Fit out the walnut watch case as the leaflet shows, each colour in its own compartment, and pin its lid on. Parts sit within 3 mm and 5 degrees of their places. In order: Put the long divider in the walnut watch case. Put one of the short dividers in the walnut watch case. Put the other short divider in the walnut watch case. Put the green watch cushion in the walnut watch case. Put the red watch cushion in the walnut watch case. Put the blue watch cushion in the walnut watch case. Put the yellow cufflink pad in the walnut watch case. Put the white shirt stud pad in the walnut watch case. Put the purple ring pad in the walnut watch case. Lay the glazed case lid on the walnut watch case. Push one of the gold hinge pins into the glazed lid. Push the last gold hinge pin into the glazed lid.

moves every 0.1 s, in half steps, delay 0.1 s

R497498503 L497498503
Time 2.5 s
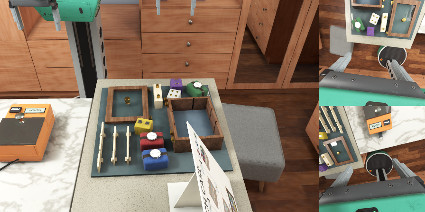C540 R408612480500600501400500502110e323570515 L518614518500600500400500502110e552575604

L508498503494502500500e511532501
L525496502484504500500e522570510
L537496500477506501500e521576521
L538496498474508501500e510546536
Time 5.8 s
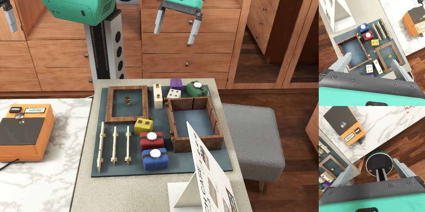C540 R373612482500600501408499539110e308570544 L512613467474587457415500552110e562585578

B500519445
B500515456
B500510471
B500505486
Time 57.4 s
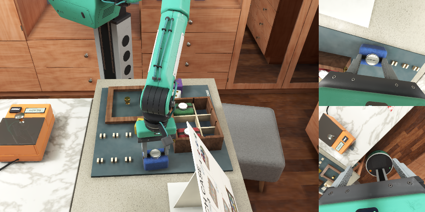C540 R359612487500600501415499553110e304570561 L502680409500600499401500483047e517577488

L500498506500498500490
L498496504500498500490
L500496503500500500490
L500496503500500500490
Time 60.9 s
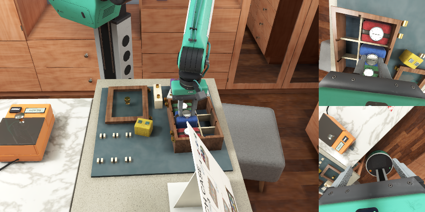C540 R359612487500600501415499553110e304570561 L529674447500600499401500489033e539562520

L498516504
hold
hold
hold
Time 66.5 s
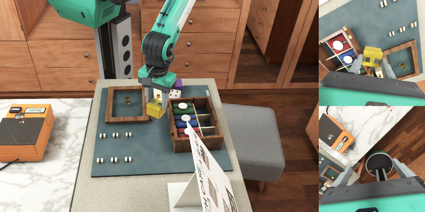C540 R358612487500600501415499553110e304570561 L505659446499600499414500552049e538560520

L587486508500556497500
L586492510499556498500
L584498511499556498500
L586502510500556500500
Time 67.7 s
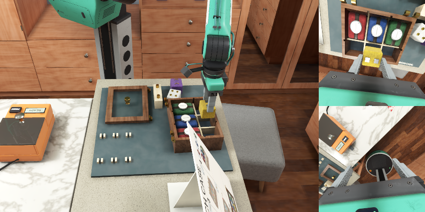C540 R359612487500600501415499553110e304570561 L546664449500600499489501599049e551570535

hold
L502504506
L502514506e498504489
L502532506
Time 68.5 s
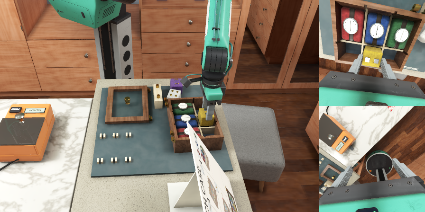C540 R359612487500600501415499553110e304570561 L547675450500600499489501599049e551574532

L498530504
L498514504
hold
L500498503
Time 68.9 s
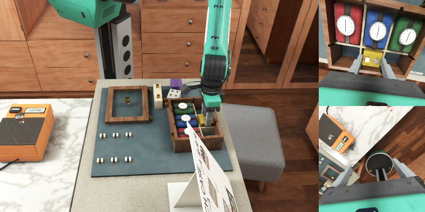C540 R359612487500600501415499553110e304570561 L547681450500600499489501599049e552577529

hold
L500498503500500500515
hold
hold
hold
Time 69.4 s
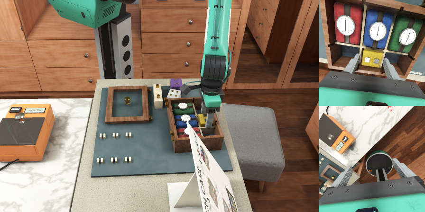C540 R359612487500600501415499553110e304570561 L547681450500600499489501599064e552577529

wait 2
L500498503
L500494503
L500470503
L495444507
L478444533500508500500
L456460560500516500500
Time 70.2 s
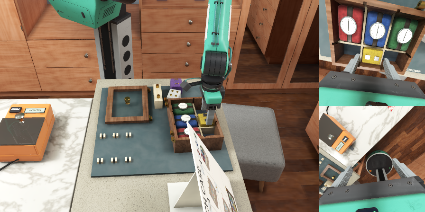C540 R359612486500600501415499553110e304570561 L547675450500600499489501599064e552574531

L445476577500522500500e492452539
L442488580500522500500e490456538
L442494580501522502500e491464535
L442498580501522502497
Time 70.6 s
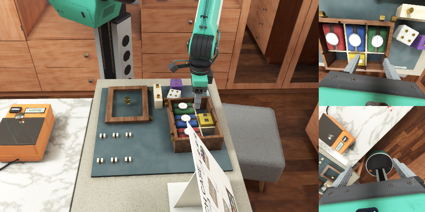C540 R358612487500600501415499553110e304570561 L536670464501600499502501600064e550564540

L441500581501522502500
L444502579500522500500
L453510568500518500500
L464514550501514502500
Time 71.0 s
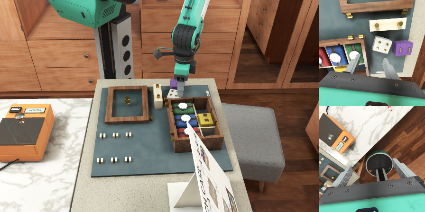C540 R359612487500600501415499553110e304570561 L524671480501600499518501598061e548557548

L480510528501508502500
hold
hold
hold
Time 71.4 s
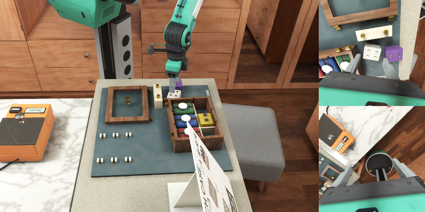C540 R359612487500600501415499553110e304570561 L519673486500600499525501597061e547556549

L500518503
L501538504
L501546504
L500538503
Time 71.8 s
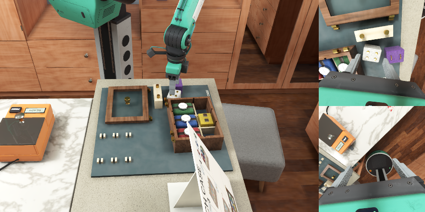C540 R358612487500600501415499553110e304570561 L520677487500600500525500597061e548558547

L500524503
L500510503
hold
hold
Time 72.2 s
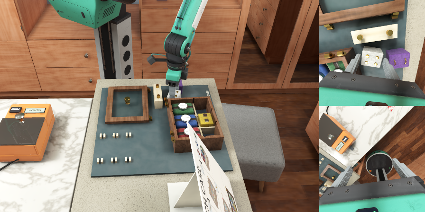C540 R359612487500600501415499553110e304570561 L520683487500600500525500597061e549560543

L498498501500500500460
L498498501500500500460
L500498503500500500460
L500498503500500500490
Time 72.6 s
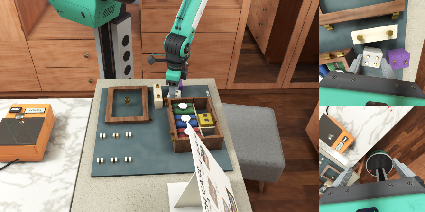C540 R359612487500600501415499553110e304570561 L520683486500600500525500597050e549561543

L500498503500500500490
L500498503500500500490
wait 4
L500464503
L501428502
L509402495499496498500
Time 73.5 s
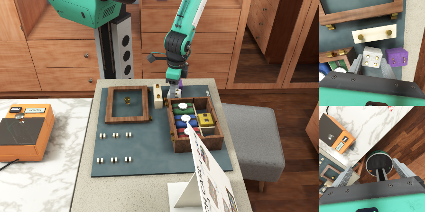C540 R359612486500600501415499553110e304570561 L520679486500600500524500597050e548559544

L521402484500490500500
L545428463500480500500e496488520
L569460442500472500500e502504490
L584486432500466500500e508520469
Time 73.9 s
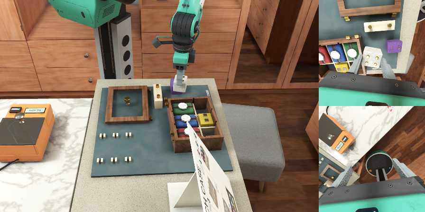C540 R358612487500600501415500553110e304570561 L526662481500600499514501599050e547553554

L582500433500466500500e511528461
L572510445499470498500e508528458
L554516461499478498500e507526462
L528512481499486498500
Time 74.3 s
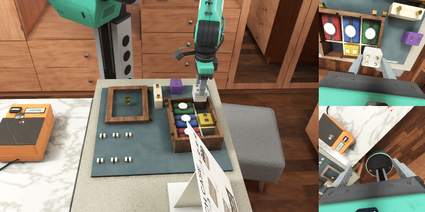C540 R359612486500600501415499553110e304570561 L543662468500600500492500600050e549558548

hold
L501498502
hold
L500500503
L498512504
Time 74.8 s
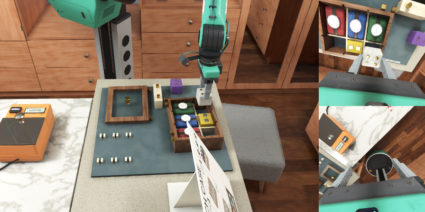C540 R358612487500600501415499553110e304570561 L545664466500600500488501599050e549560545

L495528504
L495540504
L498544504
L500538503497502500500
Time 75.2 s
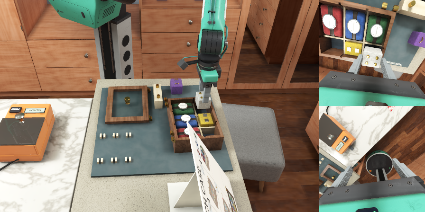C540 R359612487500600501415499553110e304570561 L545669466500600500488500599050e550562543

L500528503
L498512504
hold
L500498503
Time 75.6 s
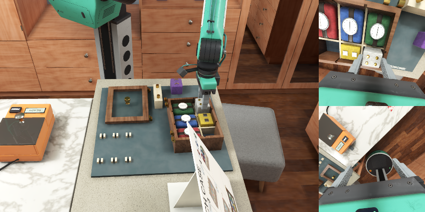C540 R359612487500600501415499553110e304570561 L545676466500600499489501599050e551565541

hold
L500498503500500500514
hold
hold
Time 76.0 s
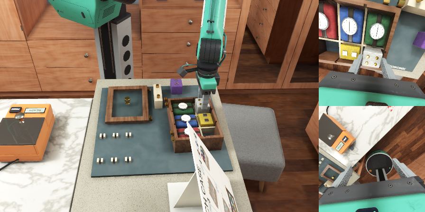C540 R359612487500600501415499553110e304570561 L545676466500600499489501599061e551565541

hold
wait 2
L492474515
L482454531500500500503
L466456562e483454539
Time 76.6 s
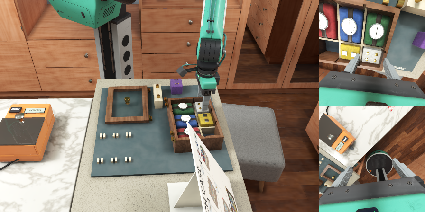C540 R359612486500600501415499553110e304570561 L544675467500600499489501599064e550564542

L453476586500502500503e480450544
L447490597e480454547
L445496599500502500503e479458545
L447500597501504502500e476460540
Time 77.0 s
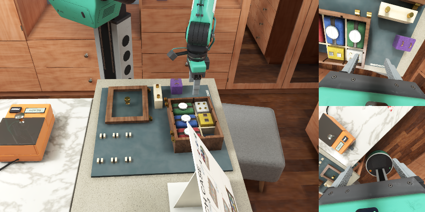C540 R358612487500600501415499553110e304570561 L535669482501600499489502599070e546553552

L447506594e477464531
L455516582
L465524563
L481518536
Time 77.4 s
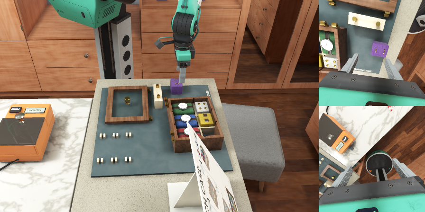C540 R358612487500600501415499553110e304570561 L525671501500600499491501600073e541545559

L493506514
L500498503500502500500
hold
L500500503
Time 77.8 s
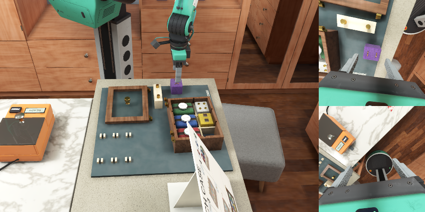C540 R359612487500600501415499553110e304570561 L522673505500600499492501600073e540545559

L501518504
L501536504
L501544504
L500538503
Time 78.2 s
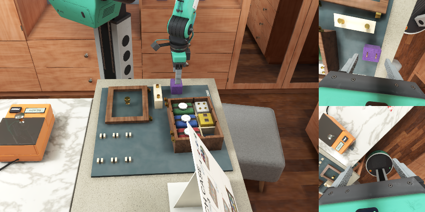C540 R358612487500600501415499553110e304570561 L522677505500600499492501600073e541546555

L500524503
hold
L498500504
hold
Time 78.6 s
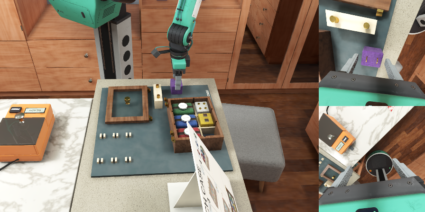C540 R359612487500600501415499553110e304570561 L523683505500600499492501600073e543549550

L500498503500500500460
L501498502500500500460
L501498502500500500460
L500500503500500500490
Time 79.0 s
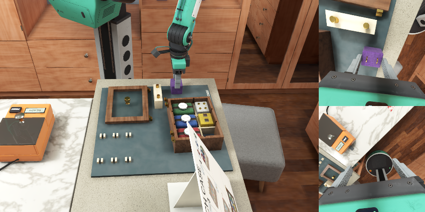C540 R359612487500600501415499553110e304570561 L523683505500600499492501600052e543549550

L500500503500500500490
L500500503499500498490
L500500503499500498490
hold
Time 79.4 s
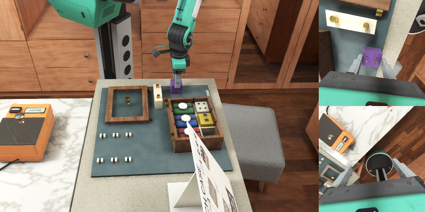C540 R359612487500600501415499553110e304570561 L523683505500600499492501600050e543549550

hold
hold
hold
L500464497
L505430488
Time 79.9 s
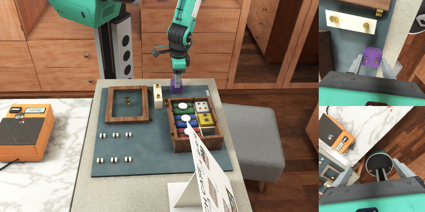C540 R359612487500600501415499553110e304570561 L523683505500600500492501600050e543549550

L513412467
L521416442
L528434420
L535454403500498500500
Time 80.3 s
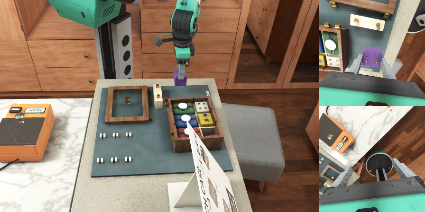C540 R358612487500600501415500553110e304570561 L526665496501600499492501600050e541545560

L538474398
L536484396500498500500e518538436
L538490398e516542430
L538496398497498500500e513546427
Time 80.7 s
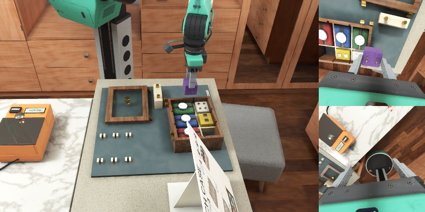C540 R359612486500600501415499553110e304570561 L534660474500600500491500600050e545552552

L538500398
L538502398499498498500
L539504396499498498500
L538506398499498498500
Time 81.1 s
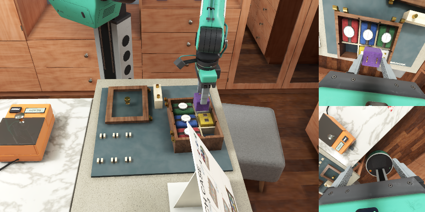C540 R359612487500600501415499553110e304570561 L542660452500600500490500599050e548563537

L534512412499498498500e500568431
L527514431
L515510463
L506502489
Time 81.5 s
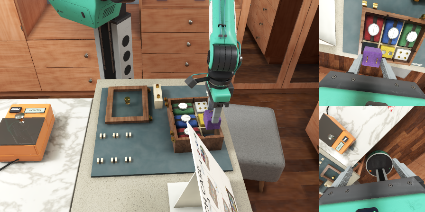C540 R359612486500600501415499553110e304570561 L549663434500600500489500599050e549576523

hold
hold
hold
hold
